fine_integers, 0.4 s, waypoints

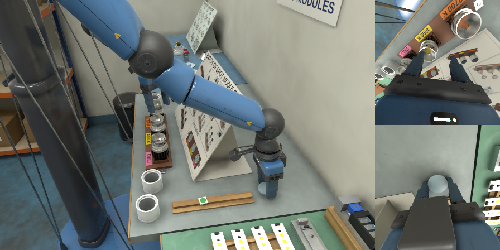R 601 -169 19, 11 3 -99, 26 -97 0, 48. L 240 90 132, 10 -8 -99, 57 82 -1, 64. Base. Camera 456 -735 605, -12 82 -56, 99 11 -4
60111,-16913,1922,-30916,-4060,-1802,4832,24030,8975,13173,8963,28860,-766,6427,0,0,0

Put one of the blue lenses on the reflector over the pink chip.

58913,-17529,6023,-30872,-3777,-1822,4520,26567,20057,12314,6970,30494,-493,6427,-3,-7,-3
